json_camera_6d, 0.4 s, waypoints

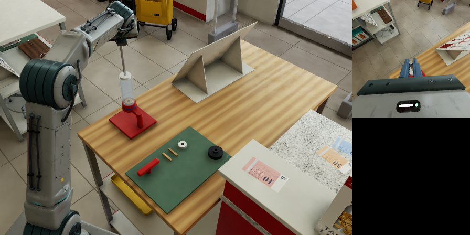R -201 -278 1160, -16 7 98, 97 -18 17, 9. Camera 1044, 0 -71 -71
{"arm": {"position": [-0.201, -0.278, 1.160], "rotation": [-0.184, -0.982, 0.037, 0.970, -0.175, 0.170], "gripper": 0.009}}

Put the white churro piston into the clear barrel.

{"arm": {"position": [-0.202, -0.229, 1.210], "rotation": [-0.184, -0.982, 0.037, 0.970, -0.175, 0.170], "gripper": 0.000}}
